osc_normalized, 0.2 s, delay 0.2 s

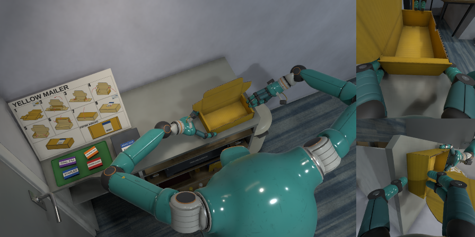R 419 -255 891, 4 82 -57, -8 57 82, 39, tips 0 -26 145, 12 32 147, -12 29 147. L 419 -31 877, 2 -88 -47, -100 -2 0, 104, tips 0 59 146, 12 -62 147, -12 -62 147. Base. Camera -247 338 2332, 45 -16 -88, -39 -92 -4

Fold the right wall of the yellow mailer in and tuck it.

[0.005, -0.019, 0.077, -0.005, 0.025, -0.028, 0.45, 0.000, -0.039, 0.008, 0.000, 0.000, 0.000, 0.000, 0.008, 0.002, 0.000, 0.000, 0.000, 0.000, 0.000, 0.000, -0.41, 0.000, 0.007, 0.006, 0.000, -0.006, 0.006, 0.000, -0.006, 0.000, 0.000, 0.000, 0.000]
